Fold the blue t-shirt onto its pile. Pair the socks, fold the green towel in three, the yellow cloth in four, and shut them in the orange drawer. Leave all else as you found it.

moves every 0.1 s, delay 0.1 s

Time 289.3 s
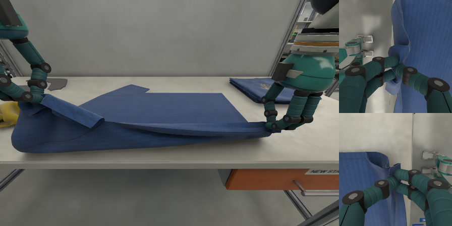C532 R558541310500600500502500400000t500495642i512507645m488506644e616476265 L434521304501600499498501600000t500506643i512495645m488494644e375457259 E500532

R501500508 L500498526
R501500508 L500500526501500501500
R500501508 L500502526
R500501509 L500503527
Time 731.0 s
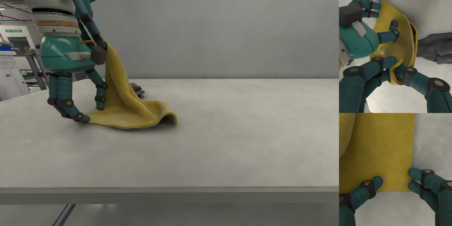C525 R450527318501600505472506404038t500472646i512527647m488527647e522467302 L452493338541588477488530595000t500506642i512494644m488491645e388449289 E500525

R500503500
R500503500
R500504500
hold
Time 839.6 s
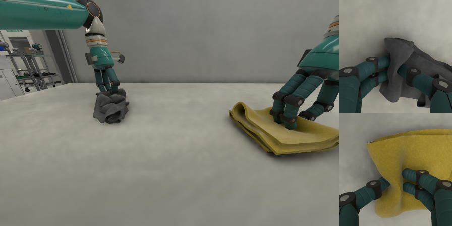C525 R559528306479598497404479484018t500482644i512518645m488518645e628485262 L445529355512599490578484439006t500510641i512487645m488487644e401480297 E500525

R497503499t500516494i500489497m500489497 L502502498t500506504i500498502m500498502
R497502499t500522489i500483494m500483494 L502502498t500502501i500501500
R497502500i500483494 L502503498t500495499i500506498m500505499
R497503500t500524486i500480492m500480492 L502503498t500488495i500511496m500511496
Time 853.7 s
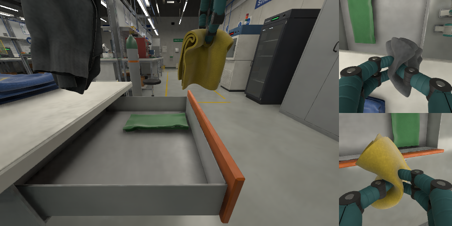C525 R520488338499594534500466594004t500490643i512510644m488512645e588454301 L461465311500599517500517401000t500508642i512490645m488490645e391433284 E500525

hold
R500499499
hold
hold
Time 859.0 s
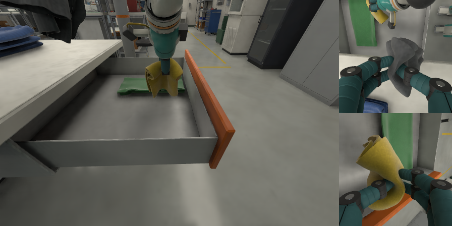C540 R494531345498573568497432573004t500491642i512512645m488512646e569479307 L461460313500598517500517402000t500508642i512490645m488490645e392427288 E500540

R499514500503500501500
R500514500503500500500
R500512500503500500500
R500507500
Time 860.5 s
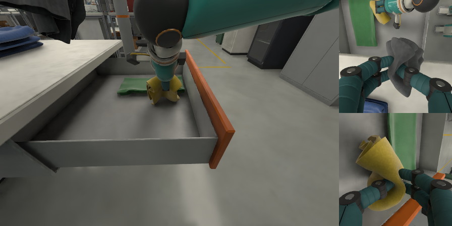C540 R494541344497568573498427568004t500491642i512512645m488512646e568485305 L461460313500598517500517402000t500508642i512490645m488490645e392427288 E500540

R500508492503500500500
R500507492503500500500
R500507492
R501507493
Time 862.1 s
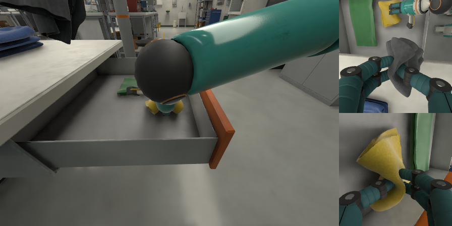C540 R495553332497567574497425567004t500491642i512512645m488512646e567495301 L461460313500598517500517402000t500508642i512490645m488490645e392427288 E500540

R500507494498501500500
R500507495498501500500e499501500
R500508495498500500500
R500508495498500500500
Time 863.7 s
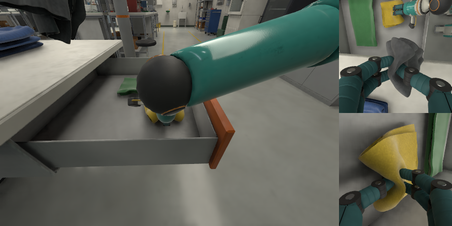C540 R495560329497572569497431572007t500489643i512514646m488513646e567498300 L461460313500598517500517402000t500508642i512490645m488490645e392427288 E500540

R500498502500500499500t500487502i500510501m500510500
R500498502i500507501m500507500
R500498502t500491500i500508500m500508500
R500498502t500497500i500504500m500504500
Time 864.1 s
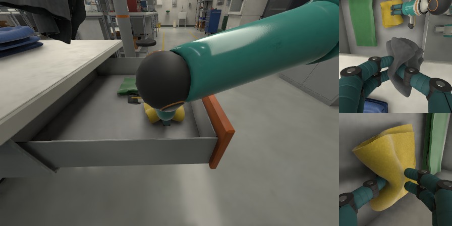C540 R495559330498572569497430572030t500475646i512522647m488522646e566497300 L461460313500598517500517402000t500508642i512490645m488490645e392427288 E500540

R500497502t500495500i500507500m500507500
R500497501i500505500m500505500
R500498498499500500500t500496500i500505500m500505500
R500498495498500500500t500497500i500503500m500503500
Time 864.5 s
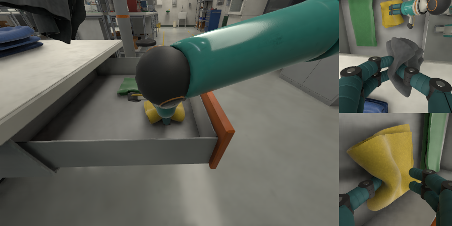C540 R494558331498572569497431572042t500469646i512529647m488529647e567496301 L461460313500598517500517402000t500508642i512490645m488490645e392427288 E500540

R501497492497500500500
R501497489497500500500t500498500i500502500m500502500e501497502
R501497487497500500500
R500496486497500500500
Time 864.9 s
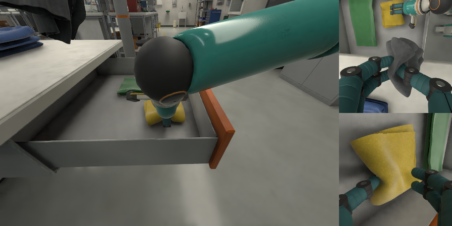C540 R495557327498575567497433575048t500467646i512532647m488532646e567496301 L461460313500598517500517402000t500508642i512490645m488490645e392427288 E500540

R500498491
hold
R500500500
hold
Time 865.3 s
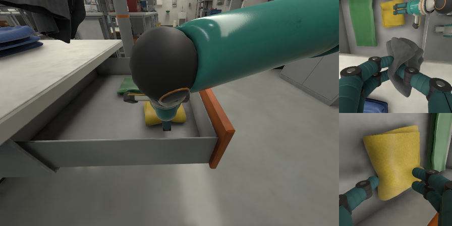C540 R495556323497576565497435576050t500466646i512533647m488533646e567496301 L461460313500598517500517402000t500508642i512490645m488490645e392427288 E500540

R500498500499501500500
R500488499497501500500
R500477498494500500500
R501472498493500500500e504481508
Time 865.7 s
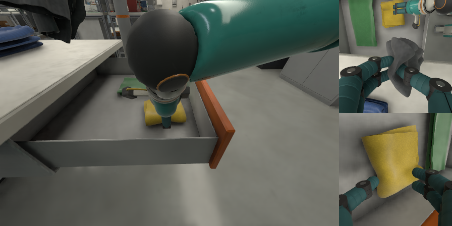C540 R495552323498578562497438578050t500466646i512533647m488533646e567495301 L461460313500598517500517402000t500508642i512490645m488490645e392427288 E500540

R501472498493500500500e503480508
R502472499493501499500
R502472498492501499500
R502473498492500500500
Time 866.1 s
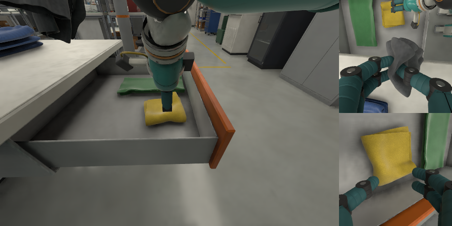C540 R496539322498585553497447585050t500466646i512533647m488533646e569487304 L461460313500598517500517402000t500508642i512490645m488490645e392427288 E500540

R502473499493500500500
R504473500494500500500e503482504
R506473500495500500500e506481504
R510473500495501500500
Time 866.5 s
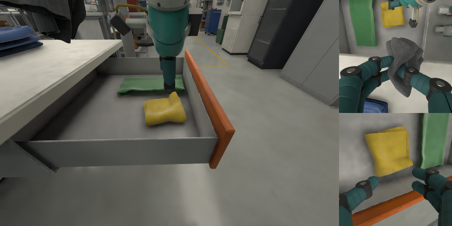C540 R497527321498589545497455589050t500466646i512533647m488533646e571480306 L461460313501598517500517402000t500508642i512490645m488490645e392427288 E500540

R514473500495501499500
R518473501495500499500e517478500
R520474501495500500500e522469499
R524474500495500500500e525471496
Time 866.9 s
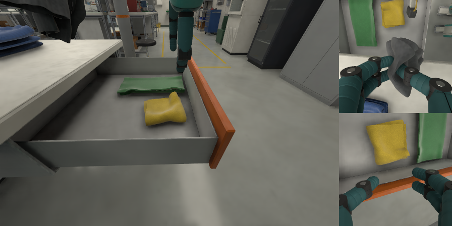C540 R505514321499593537497463593050t500466646i512533647m488533646e579468307 L461460313501598517500517402000t500508642i512490645m488490645e392427288 E500540

R527473500494500500500e526478492
R529474501494500500500
R530475502495500500500
R532475502495501499500
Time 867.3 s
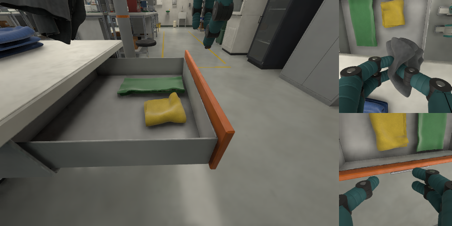C540 R516505321498595531497469595050t500466646i512533647m488533646e588462304 L461460313501598517500517402000t500508642i512490645m488490645e392427288 E500540

R531475501495501499500
R520485501
R506496501499500500500
R500500500
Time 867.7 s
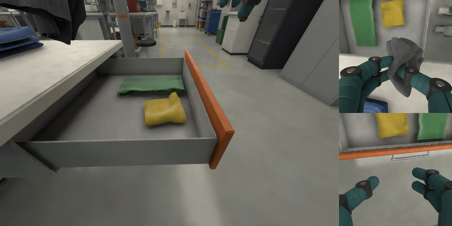C540 R526496321499597526497474597050t500466646i512533647m488533646e598456298 L461460313500598517500517402000t500508642i512490645m488490645e392428288 E500540

hold
R500500500
L500502499
L499515496499500500500
L498529492498499500500
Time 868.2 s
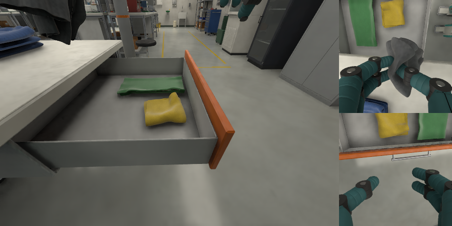C540 R526496321499597525497475597050t500466646i512533647m488533646e598456298 L461461313500598517500517402000t500508642i512490645m488490645e392428288 E500540

L498535491497499500500
L498535491497499500500
L498533492497499500500
L498531492497499500500
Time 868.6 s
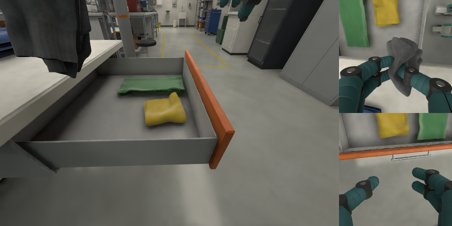C540 R526496321499597525497475597050t500466646i512533647m488533646e598456298 L460476309500599513502513401000t500508642i512490645m488490645e388435288 E500540

L499529494497499500500
L499528494497499500500e497509500
L499527495497499500500
L499526496498500500500
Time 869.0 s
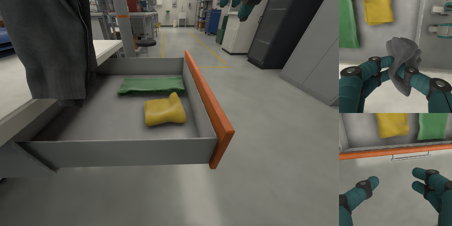C540 R526496321499597525497475597050t500466646i512533647m488533646e598456298 L459488306499600509503509400000t500508642i512490645m488490645e387439288 E500540

L500525496498500500500
L500524496498500500500
L500523496498500500500
L500523496498500499500
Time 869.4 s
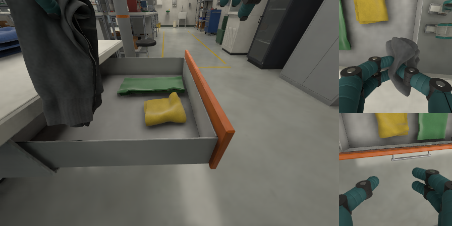C540 R526496321499597526497474597050t500466646i512533647m488533646e598456298 L459499305499600506504506400000t500508642i512490645m488491645e386445289 E500540

L499522497
L499521497498501500500
L500520498498501500500
L500519498498500500500e500507501
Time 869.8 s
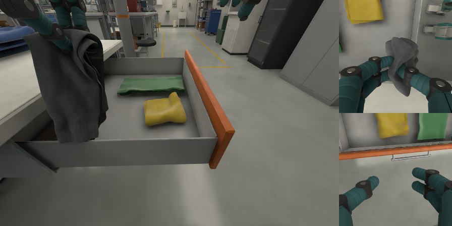C540 R526496321499597526497474597050t500466646i512533647m488533646e598456298 L459509303500600503504503400000t500508642i512490645m488491645e386450289 E500540

L500517498498500500500
L500515500
L500510500499500500500
hold
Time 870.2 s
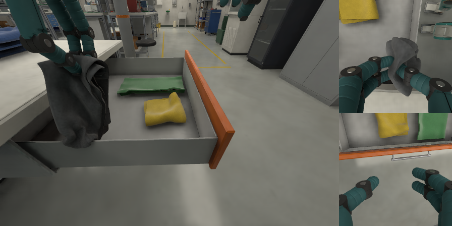C540 R526496321499597526497474597050t500466646i512533647m488533646e598456298 L459517302500600501503501400000t500508642i512491645m488491645e386454290 E500540

hold
hold
hold
hold
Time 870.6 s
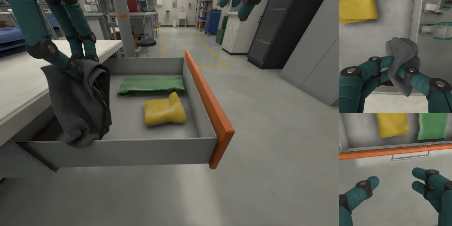C540 R526496321499597526497474597050t500466646i512533647m488533646e598456298 L459518302500600500504500400000t500508642i512491645m488491645e386454290 E500540

hold
hold
hold
hold
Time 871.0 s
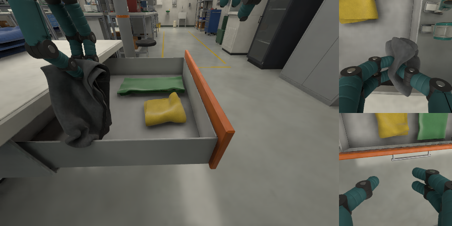C540 R526496321499597525497474597050t500466646i512533647m488533646e598456298 L459518302500600500504500400000t500508642i512491645m488491645e386454290 E500540

hold
hold
hold
L500503504499500500500
L500507508498500500500
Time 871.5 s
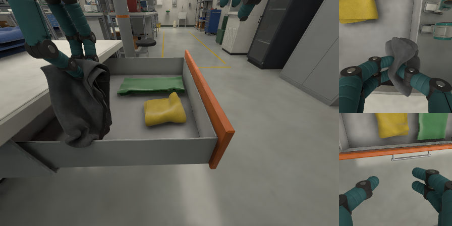C540 R526496321499597525497474597050t500466646i512533647m488533646e598456298 L459518302500600500504500400000t500508642i512491645m488491645e386454290 E500540

L500508510498500500500
L500508510498500500500
L500508510498500499500
L500509510498500499500
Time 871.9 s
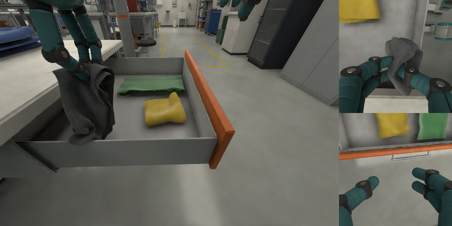C540 R526496321499597525497474597050t500466646i512533647m488533646e598456298 L459521306500600497504497400000t500508642i512491645m488491644e387456291 E500540

L499509510498500500500
L499509511498500500500
L500509511498501500500
L500509511497501500500
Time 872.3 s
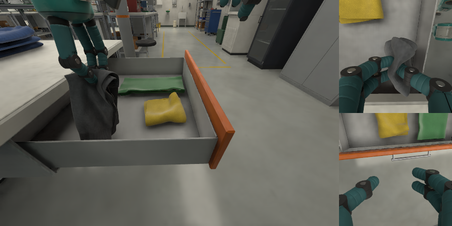C540 R526496321499597526497474597050t500466646i512533647m488533646e598456298 L458525311501600494504494400000t500508642i512491645m488491644e388459292 E500540

L500509511497500500500
L500510511498500500500
L500511512498500500500
L499511512498500500500
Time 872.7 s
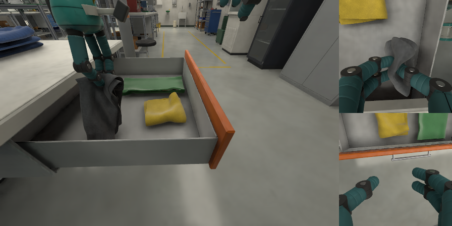C540 R526496321499597526497474597050t500466646i512533647m488533646e598456298 L458530316501599489504489401000t500508642i512491645m488491644e391463294 E500540

L500510512498500500500
L500510512498500500500
L500511513497500500500
L499511513497500500500
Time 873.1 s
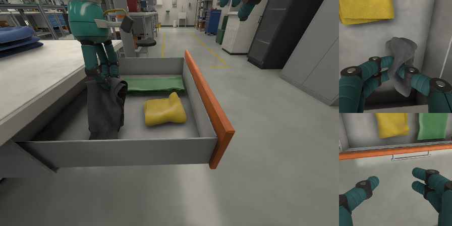C540 R526496321499597526497474597050t500466646i512533647m488533646e598456298 L458534321501599486504486401000t500508642i512491645m488491644e393465295 E500540

L499511513498500500500
L500511512498500500500
L500511513498500500500
L500511513498501500500t500476486
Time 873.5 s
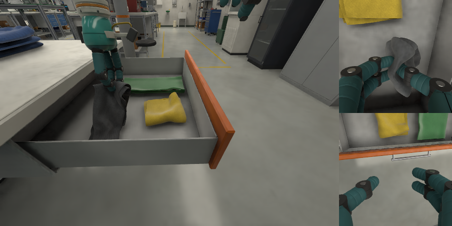C540 R526496321499597526497474597050t500466646i512533647m488533646e598456298 L458538327501598482504482402000t500508642i512491645m488491644e396468297 E500540

L499511513497500500500
L499511513497500500500
L500511514498500500500t500476485i500520490
L500511515498500500500
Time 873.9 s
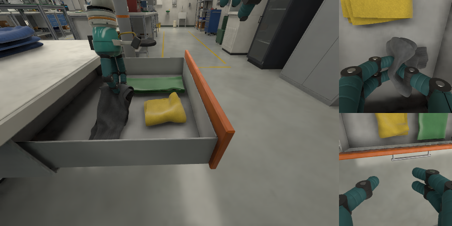C540 R526496321499597526497474597050t500466646i512533647m488533646e598456298 L458543333501597477504477403000t500508643i512491645m488491644e401471299 E500540

L500510515497500500500
L499510515497500500500
L499511515497500500500
L500511514497500500500
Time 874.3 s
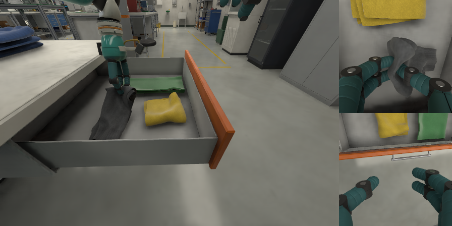C540 R526496321499597526497474597050t500466646i512533647m488533646e598456298 L457548339501596473504473404000t500508643i512491645m488491644e408475302 E500540

L500511513498501500500
L500510513498501500500
L500510512497500500500
L500510510497500500500
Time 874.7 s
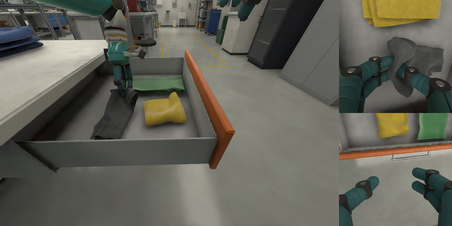C540 R526496321499597526497474597050t500466646i512533647m488533646e598456298 L457553345502595469503468405000t500508643i512491645m488491644e416478304 E500540

L499509508
L499509507499500501500
L500509507499500501500
L500509506499500500500
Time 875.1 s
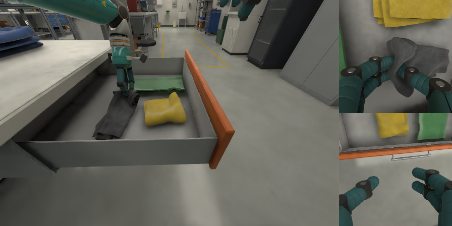C540 R526496321499597526497474597050t500466646i512533647m488533646e598456298 L457557349502594465504465406000t500508643i512491645m488491644e424481305 E500540

L500509505499500500500
L500508504498500500500
L500504502
hold
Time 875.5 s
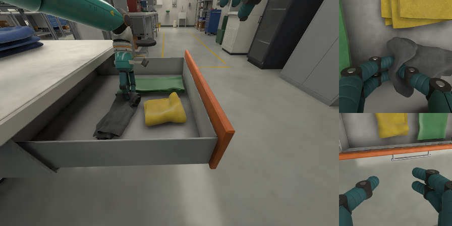C540 R526496321499597526497474597050t500466646i512533647m488533646e598456298 L457560351502593463504463407000t500508643i512491645m488491644e433484306 E500540

hold
L500501498t500478487i500519491m500518492
L500500496t500480488i500517492m500516492
L500500496t500485492i500512495m500511495
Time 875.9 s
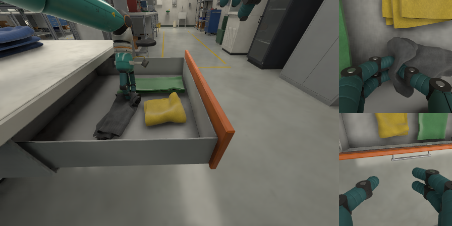C540 R526496321499597526497474597050t500466646i512533647m488533646e598456298 L457561351502593463504463407000t500508643i512491645m488491644e433484306 E500540

L500500497t500499500i500501500m500501500
L500500498t500508502i500493502m500493502
L499499498t500510502i500492502m500492502
Lt500512502i500489501m500489501
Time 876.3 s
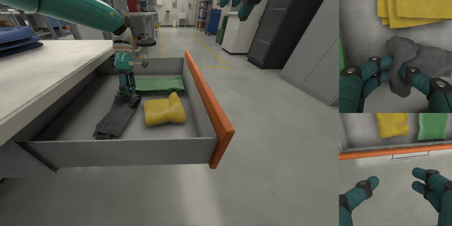C540 R526496321499597525497474597050t500466646i512533647m488533646e598456298 L457561350502593463504463407006t500512644i512489646m488489645e430484305 E500540

L500500499t500507501i500494500m500494500
Lt500506500i500494500m500494500
Lt500503500
L500499500
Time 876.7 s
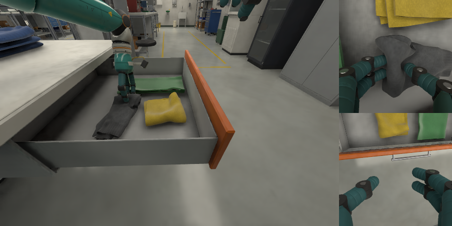C540 R526496321499597525497474597050t500466646i512533647m488533646e598456298 L457561349502593463504463407026t500522646i512479647m488479646e429484305 E500540

Lt500503500i500496500m500496500
Lt500503500
L500499500500501500500t500503500i500497500m500497500
L500498502
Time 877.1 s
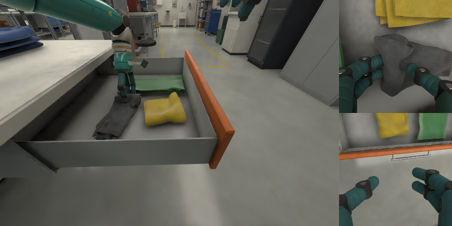C540 R526496321499597526497474597050t500466646i512533647m488533646e598456298 L457560349502593463504463407034t500526646i512475647m488475647e429483305 E500540

L500496505t500502500i500499500m500499500
L500494508i500499500m500499500
L500492510i500498500m500499500
L500491510t500501500i500499500m500499500
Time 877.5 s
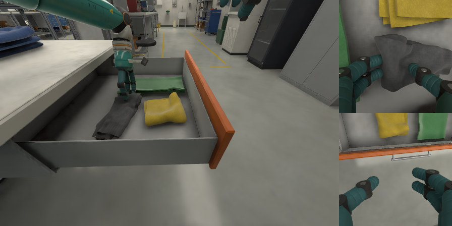C540 R526496321499597526497474597050t500466646i512533647m488533646e598456298 L457559351502593463503463407038t500528646i512473647m488473647e432483306 E500540

L500491508
L500491506502500501500
L500490504503500501500
L499489502503500500500
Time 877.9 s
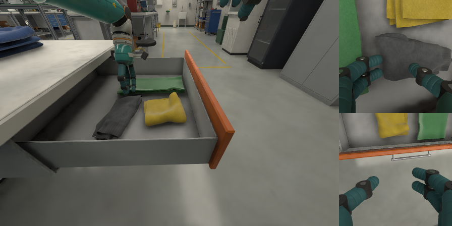C540 R526496321499597525497475597050t500466646i512533647m488533646e598456298 L457555355501593464503464407040t500529646i512472647m488472647e436481307 E500540

L500489502504500500500
L501488502504500500500
L501487501504500500500
L500487501503500500500
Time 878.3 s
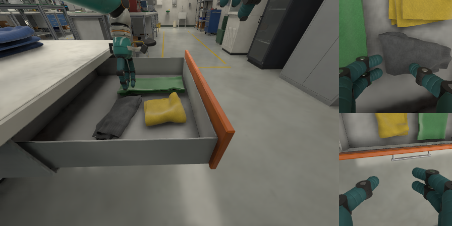C540 R526496321499597526497474597050t500466646i512533647m488533646e598456298 L457550356501595469503469405040t500529646i512472647m488472647e429477307 E500540

L500487501503500500500
L501486501504500500500
L501486501
L500491500502499499500
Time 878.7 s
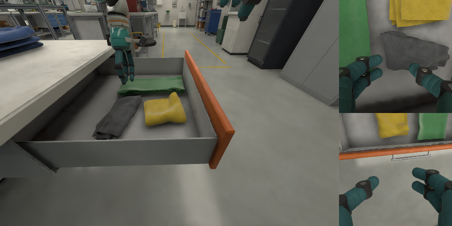C540 R526496321499597525497475597050t500466646i512533647m488533646e598456298 L457544356500597475503475403040t500529646i512472647m488472647e422473307 E500540

hold
L500500500500500500500
hold
R501500501500499500500t500501500i500499500 L501499499t500499500i500501500m500501500
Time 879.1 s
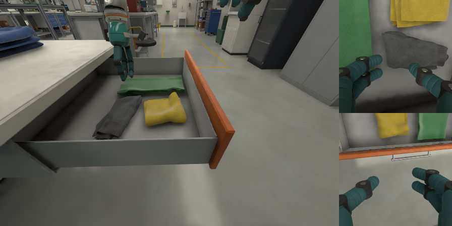C540 R526496321499597525497474597050t500466646i512533647m488533646e598456298 L457542356501597476504476403040t500529646i512472647m488472647e420472307 E500540

R507501503500494500500t500504500i500497500m500497500 L503490496502500500500
R514503506500489501500t500502500i500498500m500498500 L506480493504500500500
R518504507499486501500t500504499i500496499m500496499 L509476491504500500500t500496499i500504499m500503499
R518504507499486501500t500501500i500499500m500500501 L510477490504500500500t500499500i500501500m500501500
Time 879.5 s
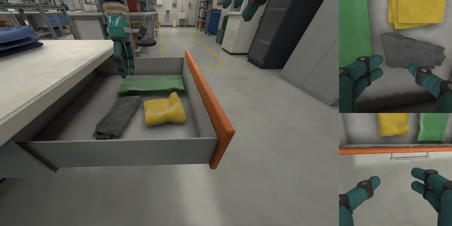C540 R530497323496597525486475596046t500468646i512531647m488531646e605457294 L459536354501598480503480402038t500528646i512473647m488473647e415468306 E500540

R517504507500486501500m500499500 L511478491504500500500t500496499i500503499m500503499e491484499
R516505507500486501500m500501500 L512480491504500500500t500499500i500501500m500502500
R516505508499486502500t500504499i500497499m500497499 L513482491504500500500t500496499i500503499m500503499
R516505508499486501500t500502500i500498500m500498500 L514484491504500500500t500499501i500501501m500501501
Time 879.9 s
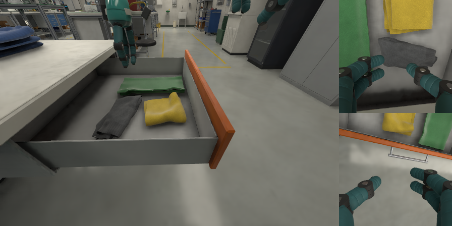C540 R536499326490597523469475591044t500469645i512530647m488530646e611457289 L463528351500599486503486401032t500525645i512476646m488476646e413463305 E500540

R516506507500486501500t500504499i500497500m500496500 L515487491504500500500t500496500i500503500m500502500
R516506508500487502500t500500501m500498501 L515489491504500500500t500499501i500501501m500501501
R516507508500487503500t500504500i500498500m500498500 L516491492503500500500t500496499i500503499m500503499
R515507507501486504500t500500501 L517493492t500501500i500500501m500499500
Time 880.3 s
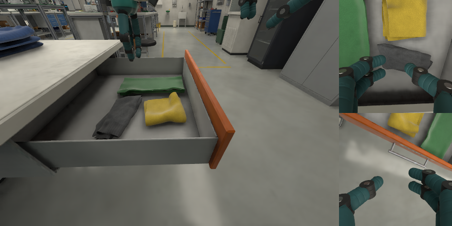C540 R544501330482596519449474582038t500472645i512527646m488527647e618459281 L471521346500600493504493400027t500522645i512478647m488478646e412459306 E500540

R515508507501486504500t500503499i500497499m500497499 L518494491501500500500t500501500i500501500m500501500
R515508508501486504500t500501500i500501500m500500501 L520494491502500500500t500500501i500501500m500501500
R514509507500486505500t500504499i500498500m500498500 L522494491t500497499i500503499
R514510507500486505500t500500501 L523495491502500500500t500498500i500502500m500502500
